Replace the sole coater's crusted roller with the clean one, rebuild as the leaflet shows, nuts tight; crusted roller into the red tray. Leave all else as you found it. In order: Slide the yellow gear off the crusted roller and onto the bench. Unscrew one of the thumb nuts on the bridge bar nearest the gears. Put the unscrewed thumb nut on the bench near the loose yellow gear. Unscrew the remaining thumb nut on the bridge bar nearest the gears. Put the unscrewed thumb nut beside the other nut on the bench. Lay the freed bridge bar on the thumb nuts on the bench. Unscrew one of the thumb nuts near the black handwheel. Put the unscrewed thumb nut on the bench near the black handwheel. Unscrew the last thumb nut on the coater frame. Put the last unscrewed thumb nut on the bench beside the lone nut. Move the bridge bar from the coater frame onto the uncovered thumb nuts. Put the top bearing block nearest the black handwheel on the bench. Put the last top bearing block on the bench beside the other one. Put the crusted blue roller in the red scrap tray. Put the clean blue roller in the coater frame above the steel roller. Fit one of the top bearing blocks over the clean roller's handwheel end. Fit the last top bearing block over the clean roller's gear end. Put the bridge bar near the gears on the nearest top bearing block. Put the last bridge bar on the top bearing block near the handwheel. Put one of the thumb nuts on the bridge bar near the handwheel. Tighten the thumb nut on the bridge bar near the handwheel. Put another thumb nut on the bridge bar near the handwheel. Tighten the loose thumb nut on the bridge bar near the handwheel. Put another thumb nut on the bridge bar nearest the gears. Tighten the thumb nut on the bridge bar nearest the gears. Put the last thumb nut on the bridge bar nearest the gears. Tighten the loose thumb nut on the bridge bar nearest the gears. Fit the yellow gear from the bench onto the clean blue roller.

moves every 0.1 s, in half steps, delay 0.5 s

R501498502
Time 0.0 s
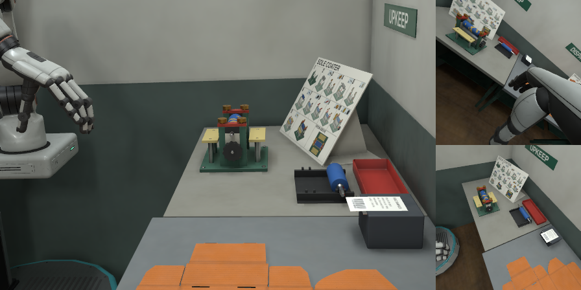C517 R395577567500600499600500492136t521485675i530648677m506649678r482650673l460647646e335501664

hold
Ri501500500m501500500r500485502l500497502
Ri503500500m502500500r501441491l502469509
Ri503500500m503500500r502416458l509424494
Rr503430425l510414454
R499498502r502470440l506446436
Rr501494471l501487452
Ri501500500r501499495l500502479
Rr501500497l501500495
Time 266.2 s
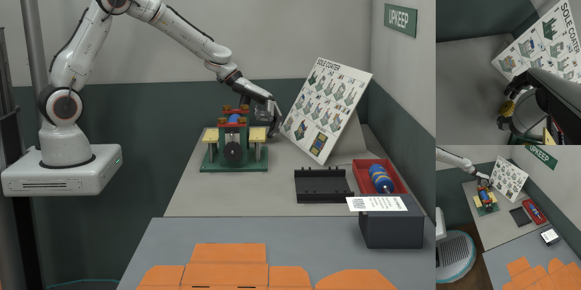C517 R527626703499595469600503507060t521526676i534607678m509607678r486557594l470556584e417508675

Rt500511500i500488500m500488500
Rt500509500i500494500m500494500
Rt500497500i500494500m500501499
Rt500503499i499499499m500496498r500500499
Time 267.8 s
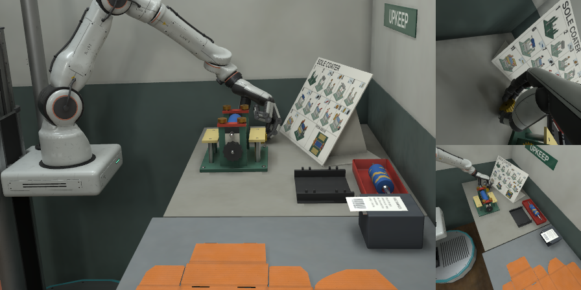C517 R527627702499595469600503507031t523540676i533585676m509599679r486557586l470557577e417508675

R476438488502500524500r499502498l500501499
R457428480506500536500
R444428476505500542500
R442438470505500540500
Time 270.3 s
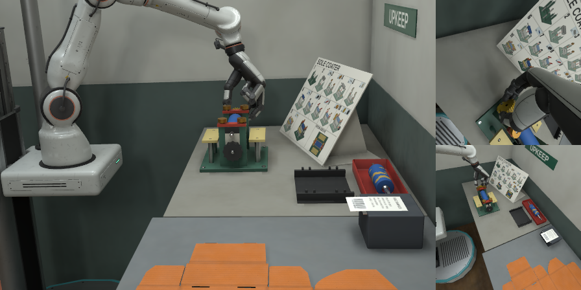C517 R508604688463588472589542515032t521539676i533585676m509599679r486561579l469559572e410502665

R496498486
R497498488
R498498492500498500500
Rt499513497m500485495
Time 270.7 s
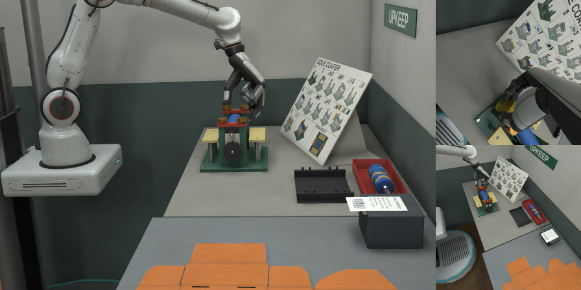C517 R508604686463588472589542515032t521539676i533585676m509599679r486561579l469559572e409502664

R498498499500500500500
hold
hold
hold
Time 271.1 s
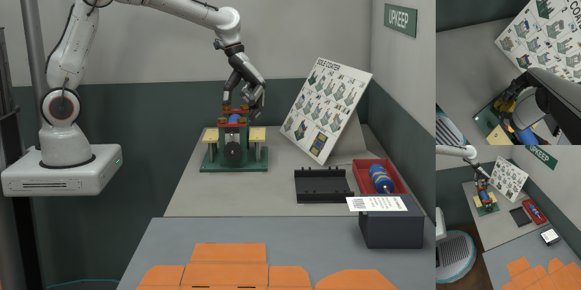C517 R508603684463588472589542514032t521539676i533585676m509599679r486561579l469559572e409501663

hold
hold
Rt498508498m500490497
Rt500502500m500498500
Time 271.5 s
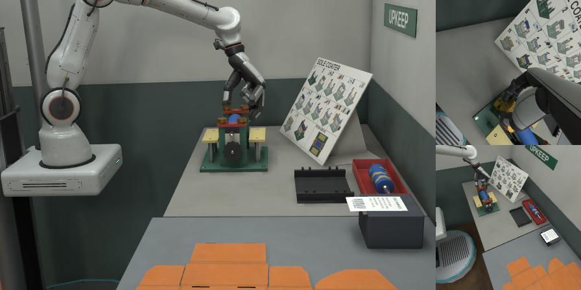C517 R508603684463588471589543515032t522539676i533585676m509599679r486561579l469559572e409501663

Rt500499500i500501500m500501500
Rt500499500i500502500m500501500
Rt500498500i500503500m500502499
Rt500497500i500503500m500502499
Rt499492500i500511501m500505499r500499502l500499502
Rt498486500i501517501m500508499r501495505l500499505
Rt498485500i501515501m500505499r500497509l501497506
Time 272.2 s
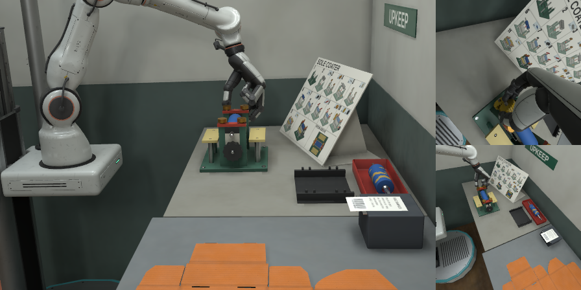C517 R508603684463588471589543515034t522538677i533585676m509600680r486561579l469559572e409501663

Rt497487500i500509501m500501500r500499505l501497508
Rt496490500i500504501r500500504
Rr500500503l500500504
R499494496t495494500r500499504l501500503
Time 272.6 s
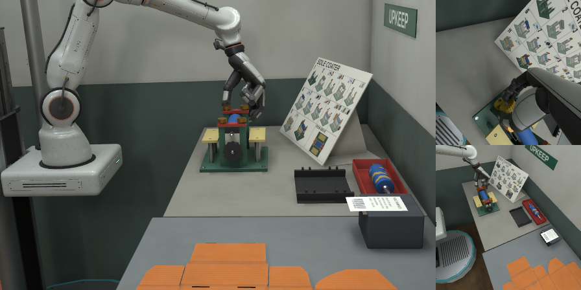C517 R508603684463588471589543515040t523535676i533590676m509603679r486560580l469559573e409501663

R504482501t495497500
R510468506t495499500r500500503
R517456510t496502500
R516446514501502498500t498503500r500501502
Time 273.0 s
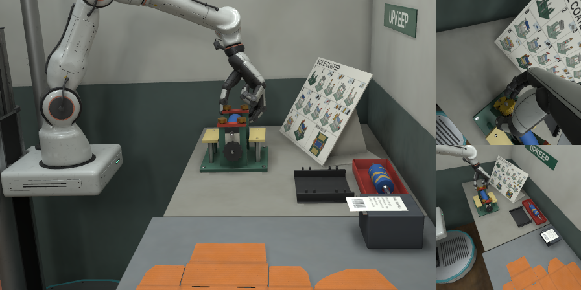C517 R508603684463588472589542515062t524523676i533606678m509608678r486557588l469556581e409501663

R502432522507508486500t499505500
R481422530510514475500t502505500
R456418537514520467500t503504500
R439422543517524464500
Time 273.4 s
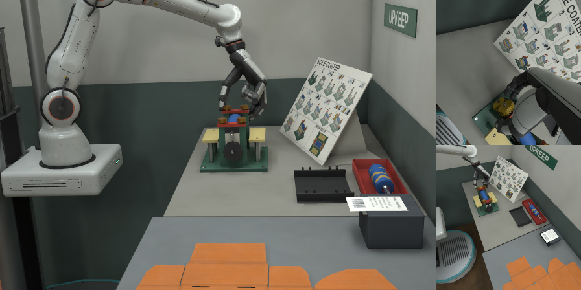C517 R509600685463588471589542515067t520518676i534607678m509607678r486556592l470555584e409502663

R428428546519524464500
R425440543520524468500
R440464533517520477500t500501500
R463490518511512487500
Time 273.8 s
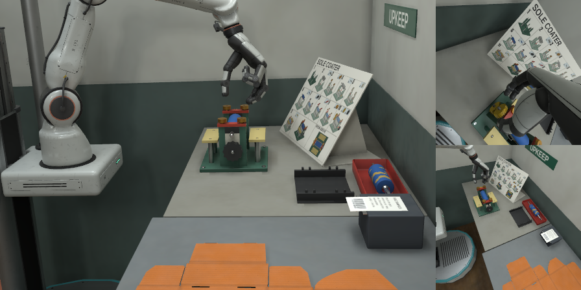C517 R510587690470593477594533511063t519523677i534607678m509607678r486557594l470556584e402499662

R484504509
hold
R500500500501500502500
hold
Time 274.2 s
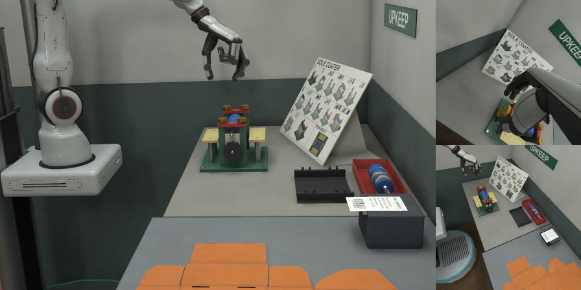C517 R497572701495600495600505495061t521525677i534607678m509607678r486557594l470556584e376494653

hold
hold
hold
hold
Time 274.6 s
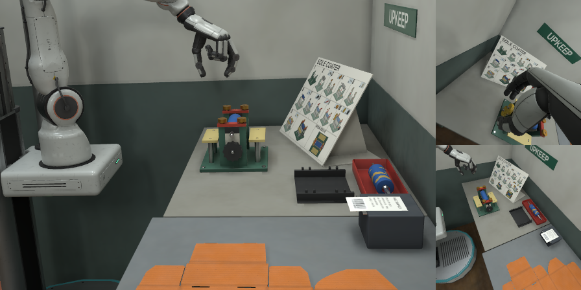C517 R492571704501600499599499490060t521526677i534607678m509607678r486557594l470556584e370494650

hold
hold
hold
hold
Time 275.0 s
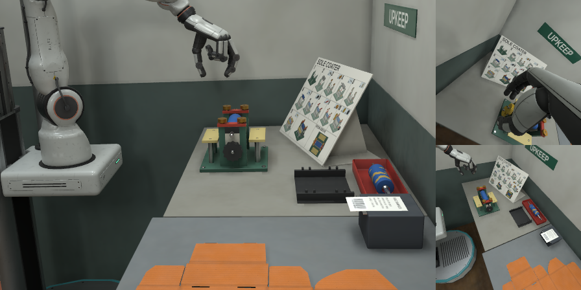C517 R492571704501600500599499490060t521526677i534607678m509607678r486557594l470556584e370494650

hold
hold
hold
hold
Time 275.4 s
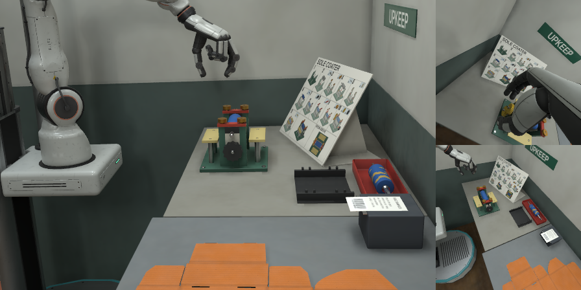C517 R492571704501600500599499490060t521526677i534607678m509607678r486557594l470556584e370494650

done
